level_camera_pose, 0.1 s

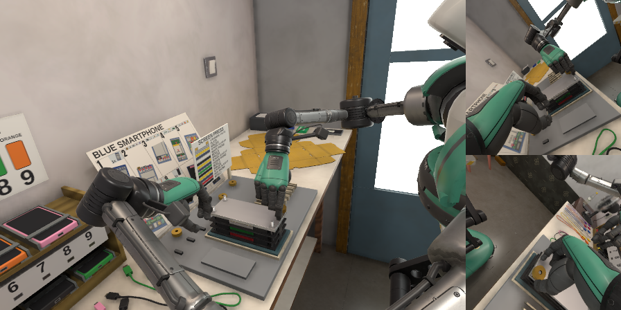R 80 388 565, -1 100 0, -32 0 -95, 27, tips 9 15 125, 15 69 125, 7 44 74, -10 40 66, -21 39 60. L -98 328 463, 17 94 31, -46 35 -82, 17, tips 15 -31 125, 23 -63 125, 6 -63 125, -10 -41 66, -21 -39 59. Base. Camera 494, -3 38 92, 100 9 0
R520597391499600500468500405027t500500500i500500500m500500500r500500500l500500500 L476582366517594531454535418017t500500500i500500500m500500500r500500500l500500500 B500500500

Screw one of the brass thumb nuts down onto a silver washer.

R521597390500600500468500405012t509512499i500501500 L476582365516594531454535418017m500501500r500501499
